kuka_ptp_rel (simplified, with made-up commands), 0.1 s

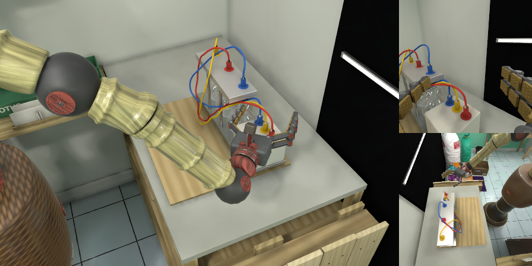R joints 30 32 79 32 112 74 32, 788 -149 1110, 84 55 0, 54 -84 4, 132. Torso joints 412. Camera 240 -734 1773, 36 64 -68, 85 -53 -6

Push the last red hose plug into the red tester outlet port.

END
